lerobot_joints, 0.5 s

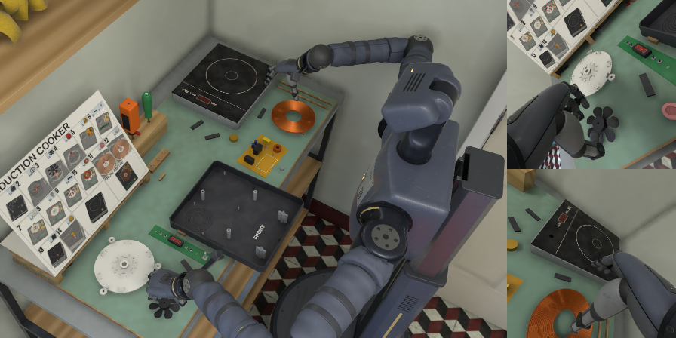R joints -22 81 16 124 49 -68 58, 449 -429 964, 0 0 -100, 94 -34 0, 96, tips 15 -12 123, 21 106 124, 4 106 125, -13 107 122, -28 104 102. L joints 93 72 -119 108 55 -34 40, 526 347 886, 1 5 -100, -96 26 0, 26, tips 16 -18 107, 16 -74 108, 6 -44 75, -10 -40 66, -21 -39 59. Torso joints 714. Base. Camera 222 911 2253, 13 -60 -79, -95 -31 8
{"right_j1.pos": -21.8, "right_j2.pos": 80.8, "right_j3.pos": 15.9, "right_j4.pos": 124.3, "right_j5.pos": 48.9, "right_j6.pos": -67.7, "right_j7.pos": 57.6, "right_grip.pos": 100, "right_thumb_x.pos": 15.0, "right_thumb_y.pos": -12.1, "right_thumb_z.pos": 123.1, "right_index_x.pos": 21.1, "right_index_y.pos": 105.7, "right_index_z.pos": 124.2, "right_middle_x.pos": 4.0, "right_middle_y.pos": 106.3, "right_middle_z.pos": 125.3, "right_ring_x.pos": -12.5, "right_ring_y.pos": 106.7, "right_ring_z.pos": 121.6, "right_little_x.pos": -28.1, "right_little_y.pos": 104.4, "right_little_z.pos": 102.2, "left_j1.pos": 93.3, "left_j2.pos": 71.8, "left_j3.pos": -118.6, "left_j4.pos": 107.6, "left_j5.pos": 55.2, "left_j6.pos": -34.4, "left_j7.pos": 39.7, "left_grip.pos": 28, "left_thumb_x.pos": 16.2, "left_thumb_y.pos": -17.6, "left_thumb_z.pos": 107.1, "left_index_x.pos": 16.3, "left_index_y.pos": -74.2, "left_index_z.pos": 107.6, "left_middle_x.pos": 6.4, "left_middle_y.pos": -43.9, "left_middle_z.pos": 74.6, "left_ring_x.pos": -9.7, "left_ring_y.pos": -40.2, "left_ring_z.pos": 66.0, "left_little_x.pos": -21.0, "left_little_y.pos": -39.1, "left_little_z.pos": 59.4, "t1.pos": 714.1, "forward.pos": 0.0, "left.pos": 0.0, "turn_left.pos": 0.0}

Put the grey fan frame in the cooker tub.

{"right_j1.pos": -21.8, "right_j2.pos": 80.8, "right_j3.pos": 16.0, "right_j4.pos": 124.3, "right_j5.pos": 49.0, "right_j6.pos": -67.8, "right_j7.pos": 57.5, "right_grip.pos": 100, "right_thumb_x.pos": 14.9, "right_thumb_y.pos": -12.0, "right_thumb_z.pos": 123.1, "right_index_x.pos": 21.1, "right_index_y.pos": 105.6, "right_index_z.pos": 124.3, "right_middle_x.pos": 3.9, "right_middle_y.pos": 106.3, "right_middle_z.pos": 125.3, "right_ring_x.pos": -12.6, "right_ring_y.pos": 106.7, "right_ring_z.pos": 121.6, "right_little_x.pos": -28.2, "right_little_y.pos": 104.3, "right_little_z.pos": 102.2, "left_j1.pos": 89.9, "left_j2.pos": 70.0, "left_j3.pos": -119.7, "left_j4.pos": 101.3, "left_j5.pos": 58.8, "left_j6.pos": -27.5, "left_j7.pos": 37.5, "left_grip.pos": 25, "left_thumb_x.pos": 16.2, "left_thumb_y.pos": -19.8, "left_thumb_z.pos": 106.0, "left_index_x.pos": 16.6, "left_index_y.pos": -74.3, "left_index_z.pos": 107.2, "left_middle_x.pos": 6.5, "left_middle_y.pos": -43.9, "left_middle_z.pos": 74.7, "left_ring_x.pos": -10.7, "left_ring_y.pos": -40.2, "left_ring_z.pos": 66.0, "left_little_x.pos": -21.1, "left_little_y.pos": -39.1, "left_little_z.pos": 60.4, "t1.pos": 713.4, "forward.pos": 0.0, "left.pos": 0.0, "turn_left.pos": 0.0}
